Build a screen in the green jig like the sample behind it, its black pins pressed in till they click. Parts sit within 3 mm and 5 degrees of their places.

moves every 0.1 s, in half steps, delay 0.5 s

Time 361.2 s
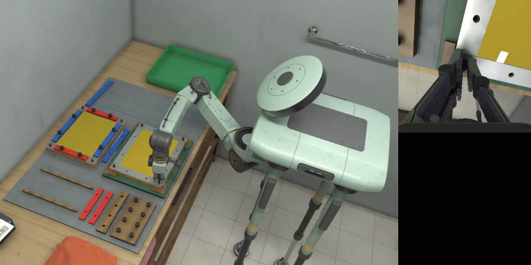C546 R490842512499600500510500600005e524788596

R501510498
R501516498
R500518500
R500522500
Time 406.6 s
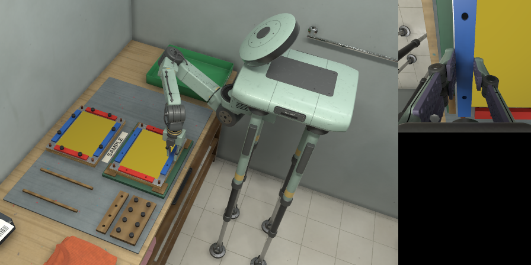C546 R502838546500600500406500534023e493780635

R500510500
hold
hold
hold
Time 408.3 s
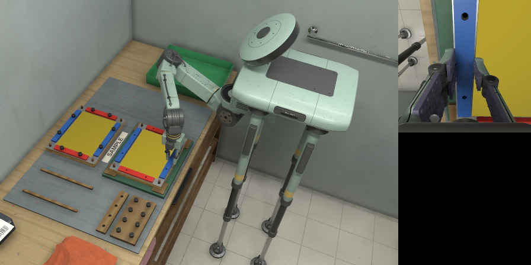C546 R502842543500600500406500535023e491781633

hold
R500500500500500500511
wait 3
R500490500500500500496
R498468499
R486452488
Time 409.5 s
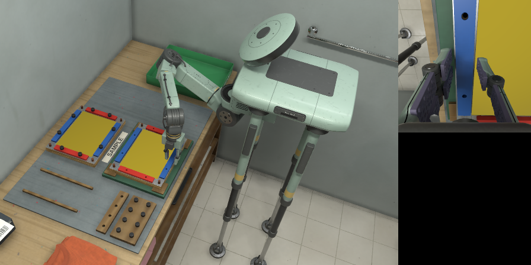C546 R502840543501600500406500534033e492781633

R419502423
R419504423e481504422
R415504421e485502417
R421502424e489504419
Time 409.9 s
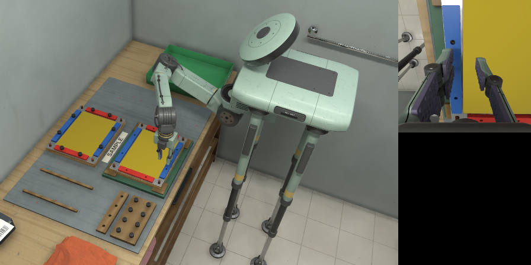C546 R492833534501600500406501535031e488782625

R431502434
R448502452
R474502477
hold
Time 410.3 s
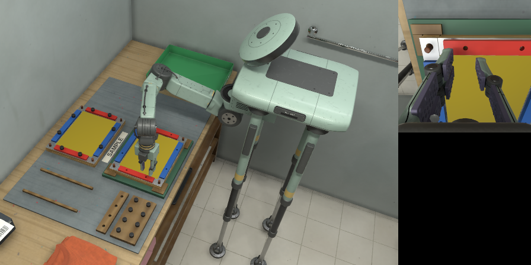C546 R474833517501600500407501535031e482784608

R498500499
hold
B498502500
B491508501
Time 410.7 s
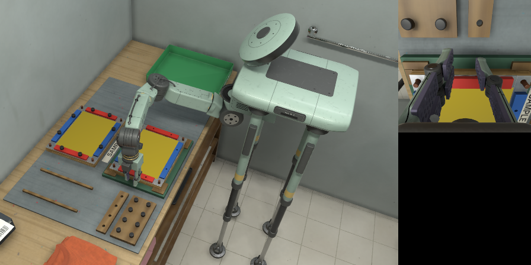C546 R462833505501600500406501535031e480785593

B482517503
B476523504
B478521503
B486513501
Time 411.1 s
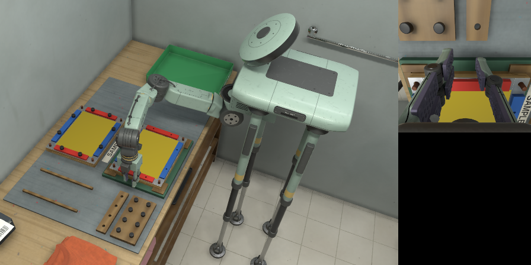C546 R461833505500600500406500535031e480786592

hold
R498500504
hold
hold
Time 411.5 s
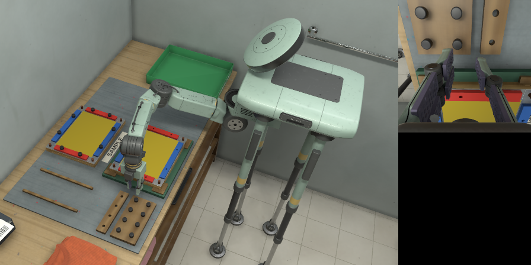C546 R467833494500600500406500535031e483786583

hold
hold
R500504500
R500520500
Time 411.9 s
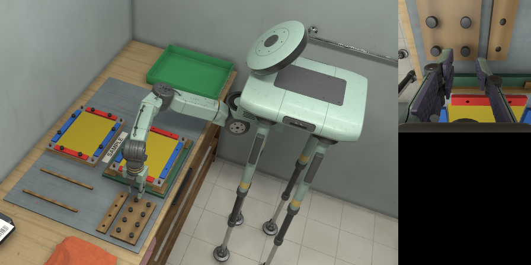C546 R468833491500600500406500535031e486786579

R499538502
R498548504
R499550502
R502542501e496512503
R502532501e498508504
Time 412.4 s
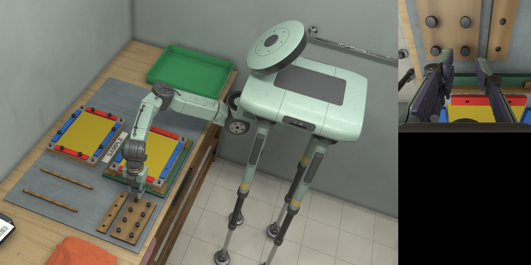C546 R468833491500600500406500535031e486786579

R500516500
hold
hold
R500500500500500500470
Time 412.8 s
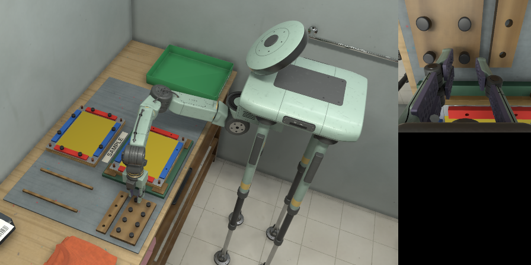C546 R468843492500600500406500535031e484791580

hold
hold
hold
hold
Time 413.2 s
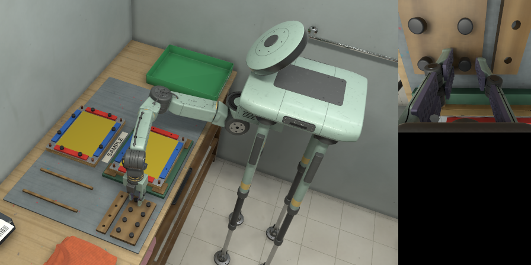C546 R468847492500600500406500535031e484792580

hold
hold
hold
R500496500
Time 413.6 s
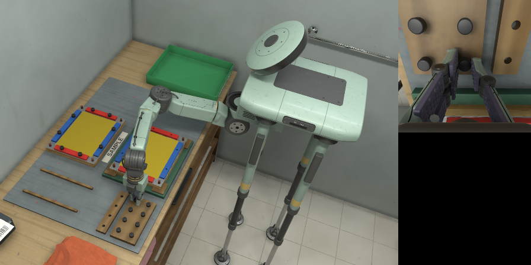C546 R468847492500600500406500535016e484792580

R500472500
R502444505
R507426524
R515422549e514458546
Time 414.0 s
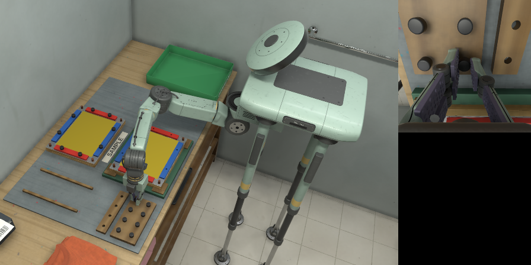C546 R468847492500600500406500535015e484792580

R524448578e516466576
R531478598e517484595
R528498592
R521504570
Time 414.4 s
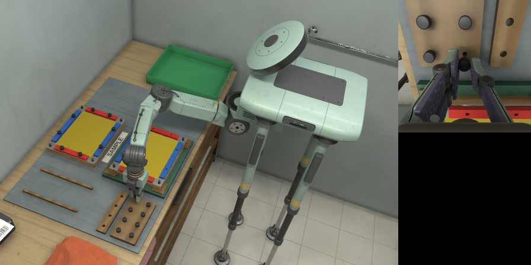C546 R468839493500600500406500535015e484790581

R512506536
R506504514
R502500501
hold
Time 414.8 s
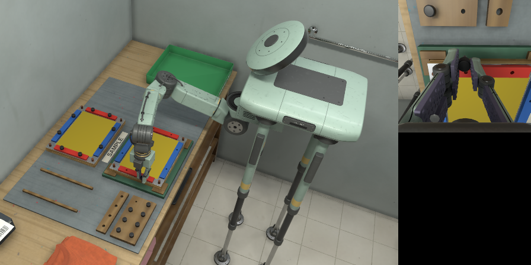C546 R474830510499600499406500535015e488783595

hold
hold
R498510499
R496518498
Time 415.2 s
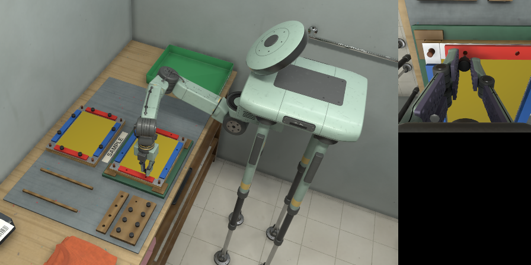C546 R476831517500600500406500535015e490785605

R498520499
R500516500
R500516500
R500516500
R502516501e501500503
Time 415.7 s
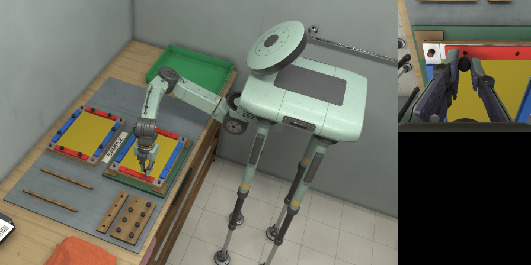C546 R476831517500600500406500535015e489785605

R502514501
R500514500
R500516500
R500522500
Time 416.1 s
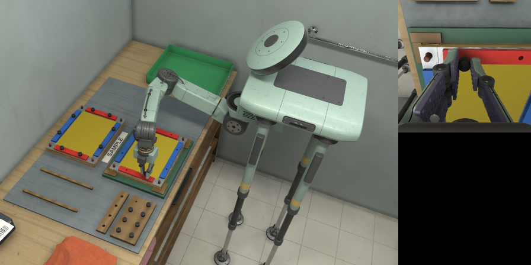C546 R475835516500600500406500535015e489787605

R500524500
R500522500
R500514500
hold
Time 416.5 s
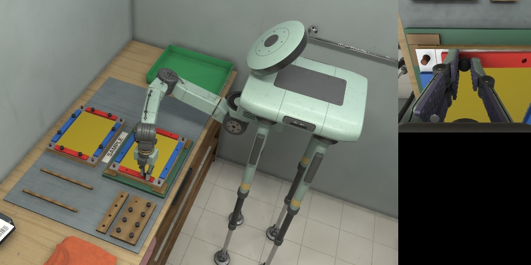C546 R476837517500600500406500535015e489787605

hold
R500508500
R500504500500500500513
hold
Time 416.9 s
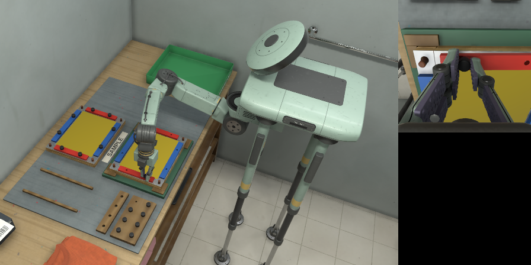C546 R476839517500600500406500535015e489788606

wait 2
R499496497
R495478488
R491462470
R478470434e488482428
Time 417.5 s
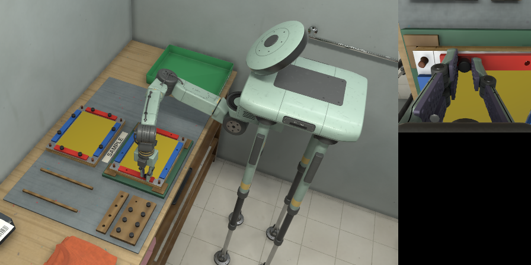C546 R476840517500600500406500535022e489789606

R467492401e485488397
R461512382e484504381
R463526387e490516383
R467532401e495524395
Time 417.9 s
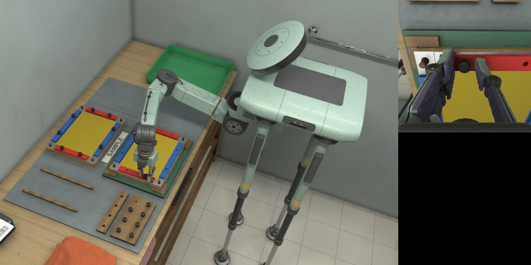C546 R475838516500600500406500535029e488788605

R474534418e500522414
R484524453
R493510483
R498502499499500502500
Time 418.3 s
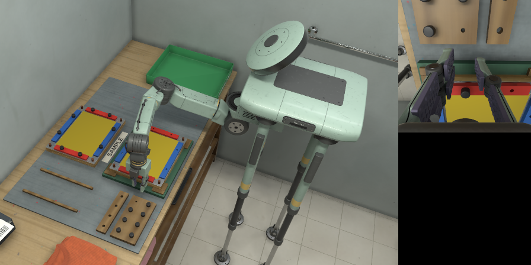C546 R469835497501600500406500535029e486786585

R500500500
R500502500
R500514500
R502526501
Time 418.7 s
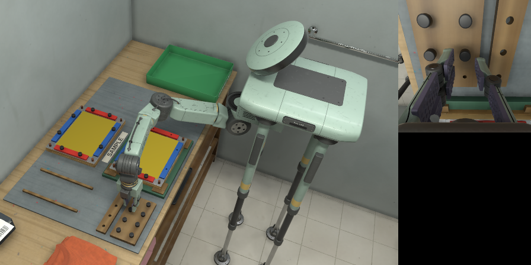C546 R464841480501600501406500535029e485790567

R502528501
R499522502500502500472
R499512502
hold
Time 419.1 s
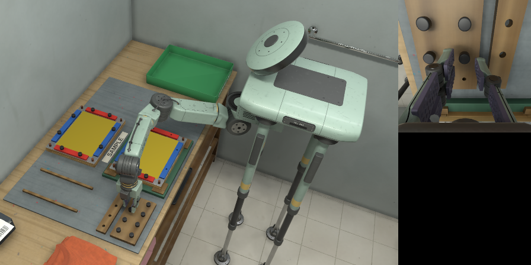C546 R463841480500600500406500535029e485790567

hold
hold
hold
R500496500
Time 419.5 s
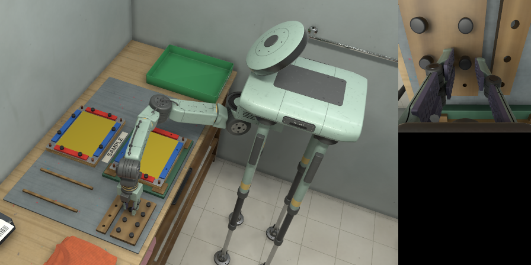C546 R463847480500600500406500535027e485793567

R500468500
R497438505e508466502
R493418535e508456527
R487422568e506460557
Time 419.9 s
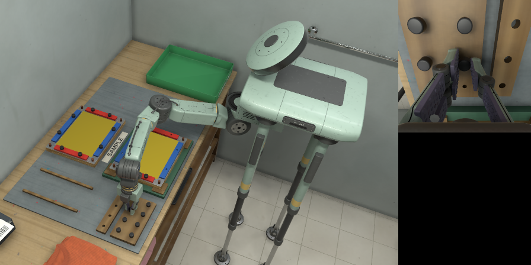C546 R463847480500600500406500535016e485793568

R480454598e503476588
R475484618e503492606
R475500627e507504615
R476504626e512506609
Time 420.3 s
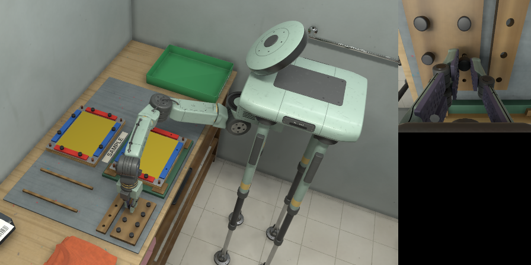C546 R463841481500600500406500535016e485790568

R480506605e516506590
R483506584e514506567
R490502544
R497502514
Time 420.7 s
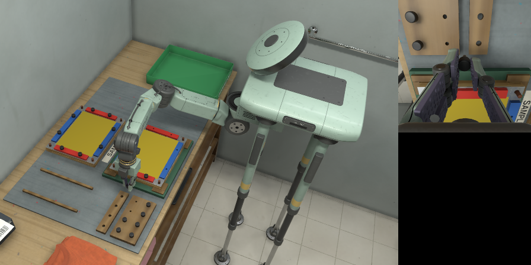C546 R459830500499600500406499535016e486784585

hold
hold
R500508500
R499516502
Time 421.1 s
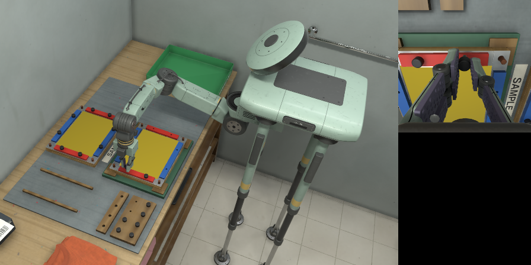C546 R455831523500600500407500535016e489786605

R499518502
R500516500
R502514501
R500516500
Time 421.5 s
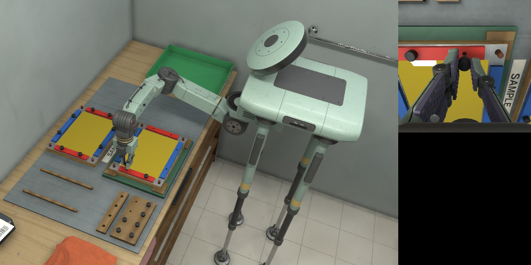C546 R455831524500600500406500535016e489786606

R500516500
R500516500
R500518500
R500518500
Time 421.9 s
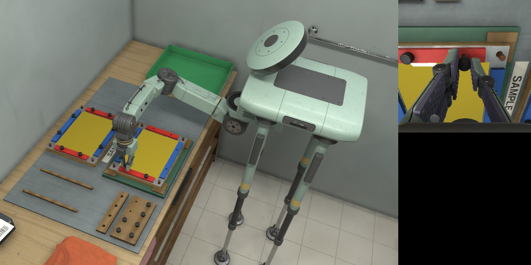C546 R455834525500600500407500535016e489788607

R500520500
R500524500
hold
hold
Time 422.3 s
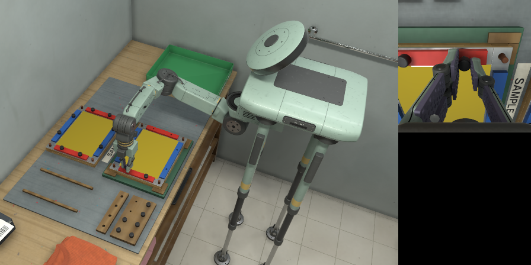C546 R455837525500600500406499535016e489789607

R501508498
R501504498500498500512e501494498
hold
hold
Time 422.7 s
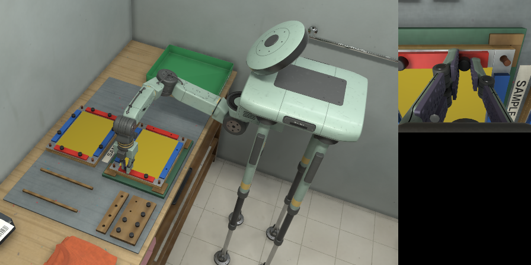C546 R455839525499600500407499536016e489791608

hold
R500500500
hold
R501496498
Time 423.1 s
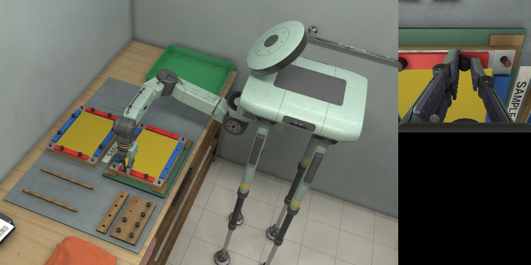C546 R455840525499600500406499535017e489790608

R500478491
R501462480
R504470446500500500503
R506488412e484486419
R508498391e485488401
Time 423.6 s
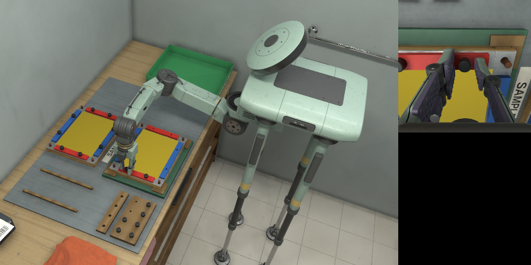C546 R455840525499600500406500535028e489790608

R508500391
R509506389
R509512389
R508518391e505508396
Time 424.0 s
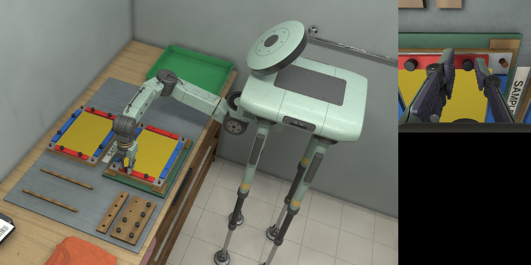C546 R455834519499600500406500535029e488788603

R507524393e512512397
R507528406e514516410
R506528429e513516432
R503518461
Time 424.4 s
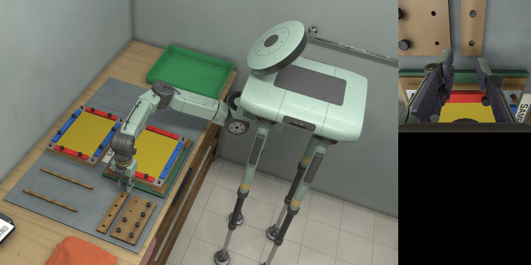C546 R457834496500600500406500535031e485788580

R500508487
hold
hold
R497514501
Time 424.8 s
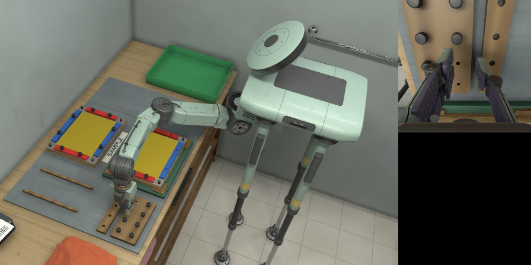C546 R459839473500600500406500535031e487790558

R497526501
R500530500
R502524501501500498469
R500512500
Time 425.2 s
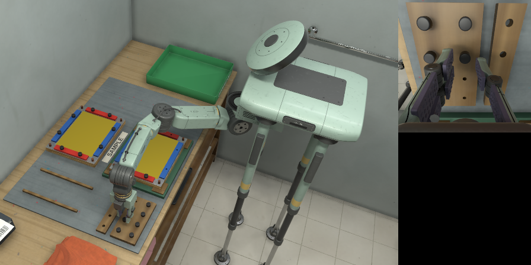C546 R459841468500600500406500535031e488792553

hold
R500500500
hold
hold
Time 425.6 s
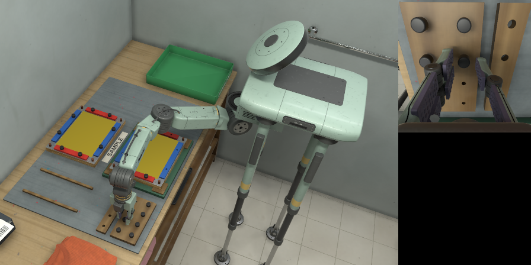C546 R459846468499600500406500535031e487794554

hold
hold
R500496500
R500470500
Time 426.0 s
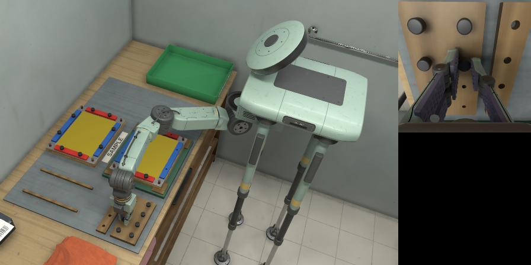C546 R459847468500600500406500535016e487795553

R500442504
R497422528e505458521
R491422559e500452552
R486444590
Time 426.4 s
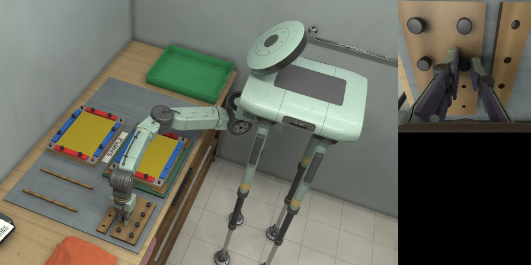C546 R459847468500600500406500535015e487795554

R483476609
R481498617e489496614
R482504619e496498614
R482504622e503500613
